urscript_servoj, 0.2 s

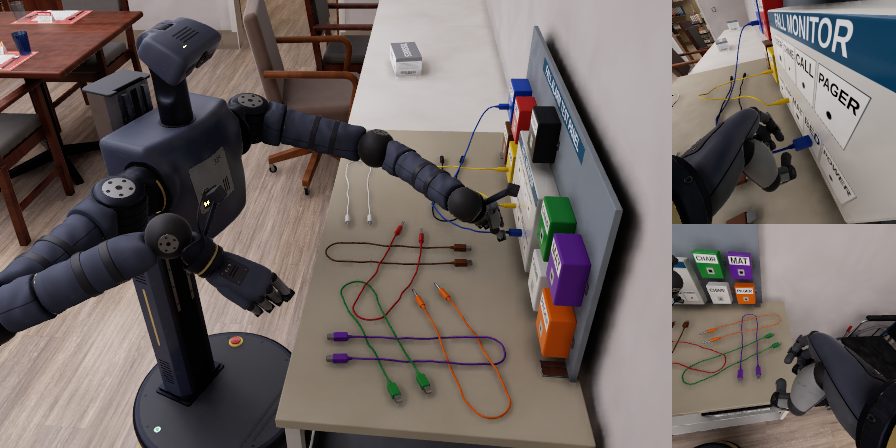R joints 74 86 -53 131 -90 62 -118, 441 -250 223, 3 50 -86, 100 -7 0, 14, tips 18 26 107, 18 67 108, 6 43 75, -10 40 67, -21 39 59. L joints 76 22 -76 54 26 -106 145, 712 334 61, 44 24 -86, 36 -93 -8, 9, tips 18 -29 107, 18 -65 108, 6 -43 74, -10 -40 66, -21 -39 60. Torso joints 591. Base. Camera 950 -910 941, -40 72 -57, 88 47 -4
servoj([1.2988, 1.5013, -0.9307, 2.2834, -1.5751, 1.0876, -2.0541]) # right
rq_move(217) # right
set_thumb([0.018, 0.026, 0.107]) # right
set_index([0.018, 0.067, 0.108]) # right
set_middle([0.006, 0.043, 0.075]) # right
set_ring([-0.010, 0.040, 0.067]) # right
set_little([-0.021, 0.039, 0.059]) # right
servoj([1.3285, 0.3812, -1.3196, 0.9512, 0.4610, -1.8442, 2.5233]) # left
rq_move(230) # left
set_thumb([0.018, -0.029, 0.107]) # left
set_index([0.018, -0.065, 0.108]) # left
set_middle([0.006, -0.043, 0.074]) # left
set_ring([-0.010, -0.040, 0.066]) # left
set_little([-0.021, -0.039, 0.060]) # left
set_torso([0.591])
set_base([0.000, 0.000, 0.0000])

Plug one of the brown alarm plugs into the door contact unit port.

servoj([1.2970, 1.5026, -0.9320, 2.2846, -1.5770, 1.0848, -2.0538]) # right
rq_move(216) # right
set_index([0.018, 0.068, 0.108]) # right
servoj([1.3471, 0.4634, -1.3241, 1.1711, 0.5190, -1.9723, 2.5865]) # left
rq_move(227) # left
set_thumb([0.018, -0.028, 0.107]) # left
set_index([0.017, -0.066, 0.108]) # left
set_torso([0.592])
set_base([0.000, 0.000, -0.0001])
